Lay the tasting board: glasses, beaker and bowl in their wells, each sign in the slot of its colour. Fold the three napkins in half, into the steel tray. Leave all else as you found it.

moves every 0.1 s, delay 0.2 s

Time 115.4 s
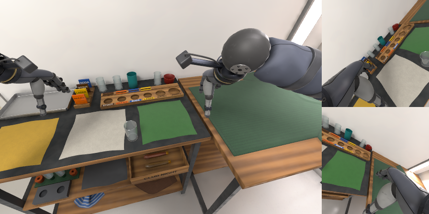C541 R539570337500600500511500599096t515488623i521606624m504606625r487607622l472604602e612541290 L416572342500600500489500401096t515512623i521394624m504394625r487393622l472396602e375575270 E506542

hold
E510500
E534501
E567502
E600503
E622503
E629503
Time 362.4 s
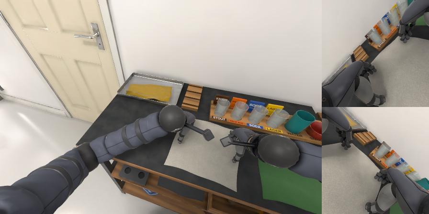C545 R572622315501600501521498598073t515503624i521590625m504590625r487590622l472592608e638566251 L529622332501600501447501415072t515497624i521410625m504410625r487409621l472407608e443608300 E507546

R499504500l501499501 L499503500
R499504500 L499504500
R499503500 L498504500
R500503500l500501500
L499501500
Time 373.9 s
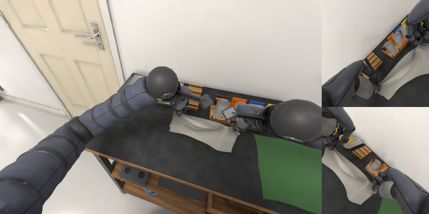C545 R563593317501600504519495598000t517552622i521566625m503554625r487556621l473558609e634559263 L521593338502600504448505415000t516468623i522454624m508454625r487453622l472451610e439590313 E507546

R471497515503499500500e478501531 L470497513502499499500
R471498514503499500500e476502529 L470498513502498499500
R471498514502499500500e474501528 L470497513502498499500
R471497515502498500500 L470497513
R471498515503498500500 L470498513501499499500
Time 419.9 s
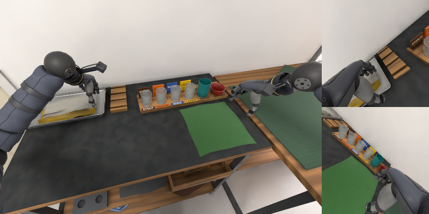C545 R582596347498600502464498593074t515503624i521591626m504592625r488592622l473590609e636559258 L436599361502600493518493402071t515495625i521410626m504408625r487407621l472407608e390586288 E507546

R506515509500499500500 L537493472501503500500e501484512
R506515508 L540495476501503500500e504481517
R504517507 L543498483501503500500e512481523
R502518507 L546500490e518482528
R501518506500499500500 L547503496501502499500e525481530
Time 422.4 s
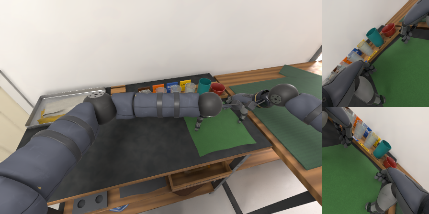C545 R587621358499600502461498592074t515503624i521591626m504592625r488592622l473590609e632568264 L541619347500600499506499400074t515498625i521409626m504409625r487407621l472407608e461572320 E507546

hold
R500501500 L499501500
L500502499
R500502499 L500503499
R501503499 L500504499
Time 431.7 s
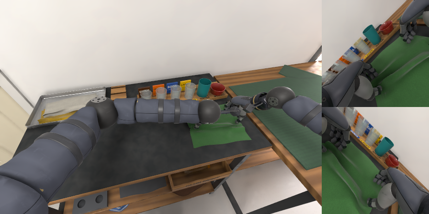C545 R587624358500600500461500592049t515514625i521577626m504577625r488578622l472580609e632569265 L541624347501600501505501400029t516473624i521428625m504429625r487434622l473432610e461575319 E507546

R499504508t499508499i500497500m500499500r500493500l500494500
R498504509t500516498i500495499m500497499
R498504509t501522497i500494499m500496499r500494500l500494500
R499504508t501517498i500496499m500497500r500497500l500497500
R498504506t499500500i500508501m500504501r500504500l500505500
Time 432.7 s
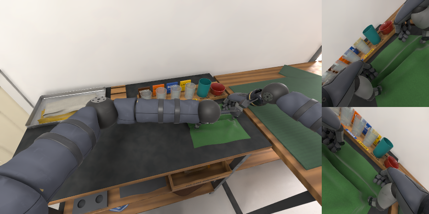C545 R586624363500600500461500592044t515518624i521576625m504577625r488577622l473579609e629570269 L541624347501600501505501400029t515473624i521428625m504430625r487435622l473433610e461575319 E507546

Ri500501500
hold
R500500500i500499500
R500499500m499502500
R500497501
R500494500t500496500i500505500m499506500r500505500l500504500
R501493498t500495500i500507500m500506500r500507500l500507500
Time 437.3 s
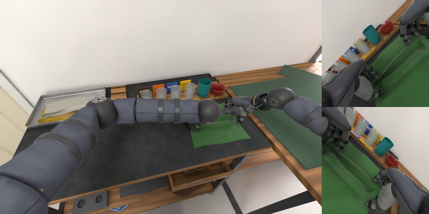C545 R587624358500600501461499592054t514510624i521574626m504583625r488566622l472569609e632570264 L541624347501600501505501400031t515479625i521439626m504426625r487444622l472439610e461576319 E507546

R500504501t502524493i499487497m500490499r500494500l500494500 Lt502478494i499512495m500507498l500496500
Rt501511496i500489498m500489499r500492500l500491500 L500505499t503468489i499517492m500510497
R502504498t501508497i500488497m500491499r500492500l500492500 L500504498t503473489i499517492m500508498r500499500
Rt501510496i500487496m500493499r500493500l500493500 Lt502480492m500506499l500501500
Rt501511496i500486496m500494499r500494500l500495500 Li497515494r500502500l501502499
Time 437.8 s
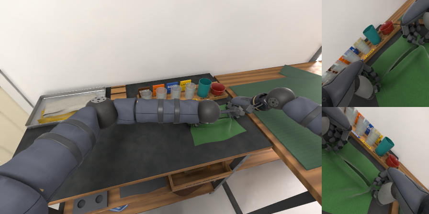C545 R587625357500600500461500592006t517544619i520559623m504570623r488568622l472569609e632570264 L541625348501600502505501400007t516462621i521447624m504432624r487441622l472439610e461576319 E507546

R501506499t501512496i499485496l500496500 L501503500t503484494i496516494m500503500r500502500l501503500
Rt501513495m500495500r500497500l500497500 Lt503483493i497517493m500504499r500503500l500503500
Rt501514494i499483495m500495500r500496500l500497500 L499505501t504482492i499519492m500505499r500503500l500503500
R502507499t501515493i499482494m500495499l500497500 Li497519492r500503500l500503500
Rt501516493m500495499r500496499l501497500 Lt503482492i494518493m500504499
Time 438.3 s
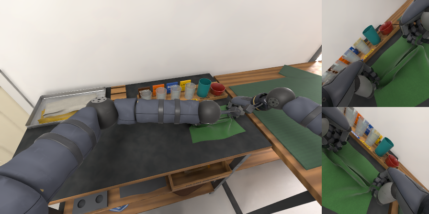C545 R587624358500600501461499592002t517544620i520558625m504562623r488560622l472561609e632570264 L541625347501600502505501400000t515457620i522446625m504437623r487444622l473442610e461576319 E507546

Rt501518492i499481493m500495498r500496499l501497500 Li497519492r500502500l500502500
R503507499l500497500 Lt505480492i497520492m501505499r500502500
Rt502519492m501495499r500497500 Lt505479491m501506499l500502500
R503506499t501519491i496480492r500497500l500498500 L499505500i497520491r500502500
Rt501520491m501494498 Lt506478490i496520491m500507498r500502500l500502500
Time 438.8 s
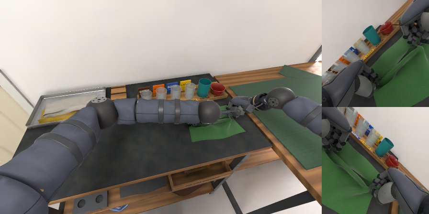C545 R587624358500600501461499592000t518543621i523557626m504559623r487555622l473556609e632570264 L542624348501600502505502400000t513457621i522448626m504438624r487447622l472446609e461576319 E507546

Ri497479492r500498500l500498500 L500504500t506477490i496521491m500507498r500503500l500502500
Rt504519491 Lt507478490
Rt504520491m500493498 L500504500m500507498l500502500
R503506499i504477491r500499500 Lt509480490r500501500
Rl500499500
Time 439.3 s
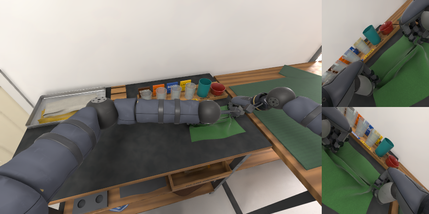C545 R587624357500600501461499592000t514544621i516558626m505559624r487552622l472554609e632570264 L542625347501600502505502400000t509453620i522451625m504440624r487451622l472448610e461576319 E507546

Rt504521490i503476491m500493497r500498500 L499505500
R503506499l500498500
Rt504522490 Lm500507497
Ri498476490m500493497
Rt501523489r500499500
Rm500492497l501499500
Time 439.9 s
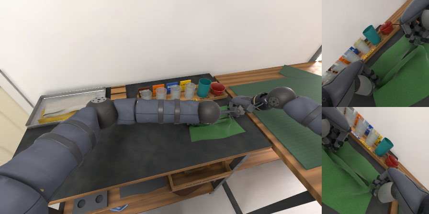C545 R587624357500600501461499592000t518543622i522557627m504558625r487550622l472552609e632570264 L542625347501600502505502400000t509453620i522451625m504440624r487452622l472450609e461576319 E507546

hold
R502505500r500499500 L499504500
R502504499499501500500t501524489i496475490 L500501500499500501500
R501502499t501524488 L500498501499501502500
R501498499500501500500 L500494501
R501494499m501492496r500499500l500499500 L500490500501500500500
R501488500501500500500t501525487 L500487500
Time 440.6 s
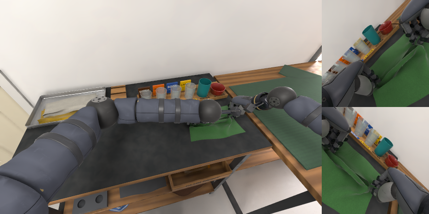C545 R587623357500600500462500592000t518543623i523557627m504557625r487548622l473550609e632570263 L541624347499600501504501400000t509453620i522452625m504440624r487452622l472450609e461575319 E507546

R500484500502500501500 L500485500502500500500
R500486500502500501500 L499486500
R500489500 L500488499502500500500
R500491500501500500500 L500491500
R500494500 L500494500
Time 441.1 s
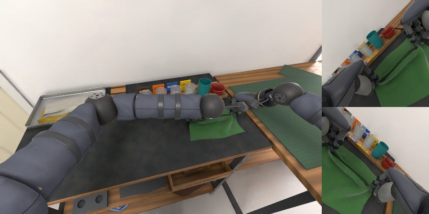C545 R587617357499600503462497593000t518543623i523557627m505557625r487548622l473549609e633568262 L541617347500600503504503400000t509453620i521452625m504440624r487452622l472450609e461573320 E507546

R500497500
hold
L500500500
hold
R500499500
R500496499502501501500 L500497500501501500500
R500492499503501502500 L500493499502501500500
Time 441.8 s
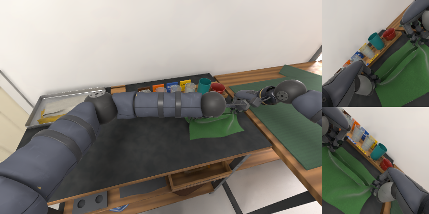C545 R587615357499600503462496593000t518543623i523557627m505557625r487548622l473549609e633567262 L541615347500600504504504400000t509453620i521452625m504440624r487452622l472450609e461571320 E507546

R500487499 L499487499502501500500
R499483499 L499483499e499488503
R499479499501500500500 L499480499501500500500
R500477498 L499477499
R500476498 L500476498
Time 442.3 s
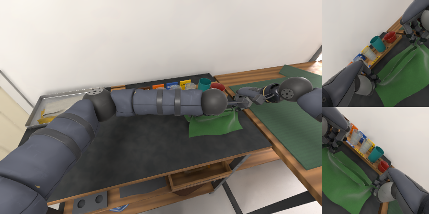C545 R587610357497600506463493593000t518543623i523557627m505557625r487548622l473549609e634566260 L541610347500600507503507400000t509453620i521452625m504440624r487452622l472450609e461568321 E507546

R499476498 L499475498501500501500
R497476498501501500500 L497476499501501501500
R494476497501502501500 L494477499501501500500e493481503
R490479494501503501500 L489480498501503500500e487476504
R486482491501504500500 L484482498501504500500e480479504
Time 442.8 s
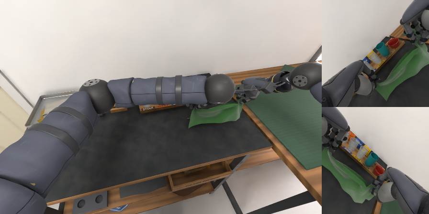C545 R587597356497600508464492593000t518543623i523557627m505557625r487548622l473549609e635562260 L540597346499600508502508400000t509453620i521452625m504440624r487452622l472450609e461562322 E507546

R482486489501505500500e501494500 L480486498501505500500e476490503
R480489490501505500500 L478489498501505500500
R478492489501506500500 L477492499501506500500
R477495488501506501500 L476495499501506500500
R477495489501506501500 L476495499501506500500
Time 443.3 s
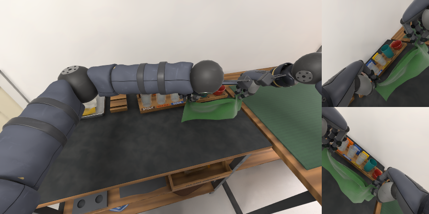C545 R579588351497599510471489595000t518543623i523557627m505557625r487548622l473549609e635558261 L532588345500599511495511401000t509453620i521452625m504440624r487452622l472450609e450554324 E507546

R476496490501506500500 L476496499501506500500
R476497490501506500500 L476498500500506500500
R476499490500506500500 L476499501500506500500e469499494
R476499491500506500500 L476499501500506500500e468498493
R475500491500506500500 L475500501500506500500
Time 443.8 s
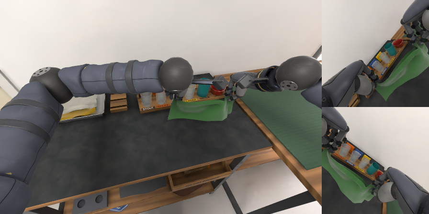C545 R566585346497599513483487598000t518543623i523557627m505557625r487548622l473549609e633559265 L519585345502599512483512402000t509453620i521452625m504440624r487452622l472450609e434554322 E507546

R475501491500506500500 L475501501500506500500
R475499491500506500500 L476499501501506500500e471507489
R475500490500506500500 L476500501501506500500
R475500491501506500500 L477500501500506500500
R477500492501505500500e482497520 L479499501500506500500
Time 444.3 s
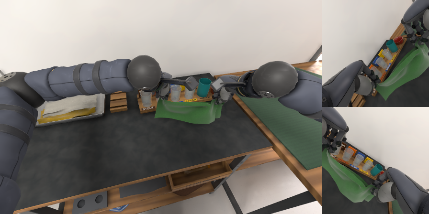C545 R553585341499599513494487599000t518543623i523557627m505557625r487548622l473549609e626559275 L506585346503599513472513405000t509453620i521453625m504440624r487452622l472450609e417555317 E507546

R481500493500505499500 L482500501500505500500
R486500495 L486500501500503500500
R490500496500502500500 L491500500500502500500
R495500498 L496500500
L499500500
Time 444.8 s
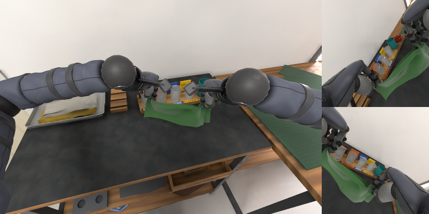C545 R542585337501599514503486599000t518543623i523557627m505557625r487548622l473549609e618559286 L496586347505599513463514408000t509453620i521453625m504440624r487452622l472450609e405557311 E507546

hold
hold
hold
hold
hold
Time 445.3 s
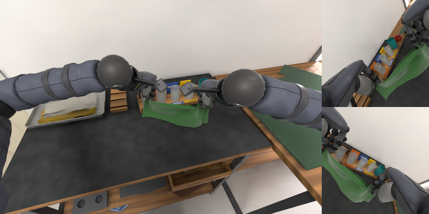C545 R540585336500599514504486599000t518543623i523557627m505557625r487548622l473549609e616559287 L494585347505599513462514408000t509453620i521453625m504440624r487452622l472450609e403557310 E507546

B500500503
B500500513
B500500528
R498500500 L498500500 B500500542
B500500554
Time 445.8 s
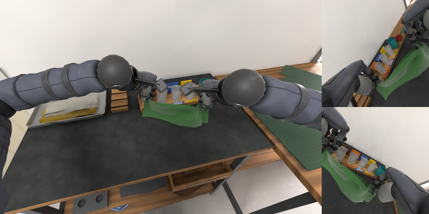C545 R540585336500599514504486599000t518543623i523557627m505557625r487548622l473549609e616559287 L494585347505599513462514408000t509453620i521453625m504440624r487452622l472450609e403557310 E507546

B500500563
R499499500 L499500499 B500500570
B500500573
B500500573
R500500500 B500500571
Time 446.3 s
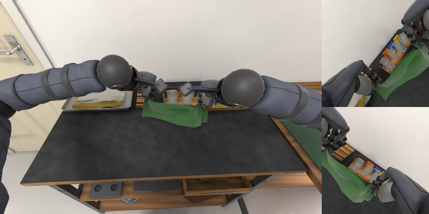C545 R540585337500599514504486599000t518543623i523557627m505557625r487548622l473549609e616559287 L494585346505599513462514408000t509453620i521453625m504440624r487452622l472450609e403557310 E507546

B500500566
B500500558
Lr500501500 B500500547
B500500535
B500500521
